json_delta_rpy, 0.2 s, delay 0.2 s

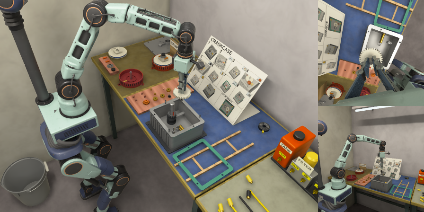R 469 -269 235, 0 1 -100, -85 -53 -1, 13. Base. Camera -132 -1036 1061, 38 61 -70, 85 -53 0

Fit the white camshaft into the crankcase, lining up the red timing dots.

{"arm": {"position": {"x": -12.3, "y": -13.4, "z": -29.5}, "rotation": {"roll": 0.4, "pitch": 0.0, "yaw": -3.4}, "grip": 0.00}}
